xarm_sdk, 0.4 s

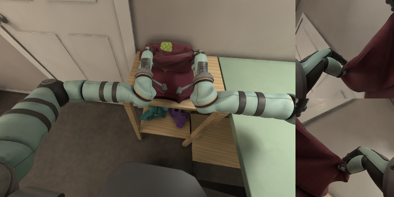R 603 -107 145, 87 4 -49, 49 3 87, 0, tips 18 34 104, 19 48 106, 4 44 105. L 602 82 144, 86 9 -50, -49 -5 -87, 1, tips 6 -33 103, 17 -43 105, 8 -49 107. Base. Camera 181 12 478, 52 11 -85, 15 -99 -3
right.set_servo_cartesian([603.0, -106.9, 145.1, 119.6, 0.3, 92.6])
right.set_gripper_position(0)
right.move_thumb(17.9, 34.1, 103.8)
right.move_index(18.7, 48.2, 106.4)
right.move_middle(3.7, 43.6, 104.7)
left.set_servo_cartesian([601.7, 81.8, 143.9, -119.7, -0.1, -84.3])
left.set_gripper_position(8)
left.move_thumb(5.7, -32.8, 103.1)
left.move_index(17.3, -43.1, 104.8)
left.move_middle(7.9, -49.3, 107.1)
base.move(0.0, 0.0, 0.0)

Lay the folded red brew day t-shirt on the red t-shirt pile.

right.set_servo_cartesian([584.3, -105.4, 129.6, 117.9, 0.1, 92.7])
right.move_thumb(16.9, 62.3, 88.5)
right.move_index(15.3, 23.4, 93.8)
right.move_middle(4.1, 34.9, 99.5)
left.set_servo_cartesian([583.1, 83.3, 128.9, -118.0, 0.0, -84.2])
left.set_gripper_position(0)
left.move_thumb(15.9, -62.4, 88.3)
left.move_index(16.0, -24.4, 94.3)
left.move_middle(4.2, -34.1, 99.1)
base.move(-0.1, 0.0, 0.0)
